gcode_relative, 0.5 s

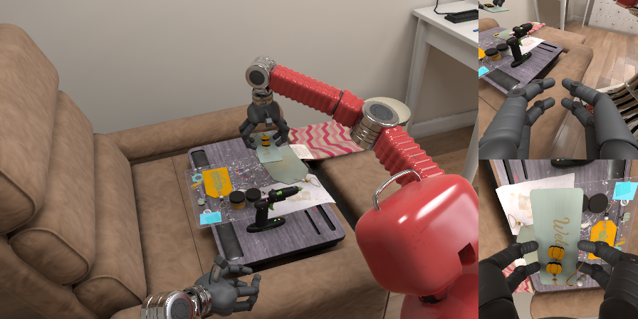R 743 -438 228, -1 1 -100, 78 63 0, 55, tips 18 -36 135, 18 35 133, -18 35 133, -18 -36 134. L 564 3 191, -23 -83 -50, -96 27 0, 9, tips 18 13 146, 18 -13 147, -18 -13 146, -18 13 146. Camera 237 512 990, 43 -67 -60, -87 -49 -7

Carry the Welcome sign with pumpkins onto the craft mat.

T1 G91 G1 X45.0 Y-17.8 Z-85.9 A0.0 B0.0 C12.8 S39.9
T2 G91 G1 X0.0 Y0.0 Z0.0 A0.0 B0.0 C0.0 S9.4
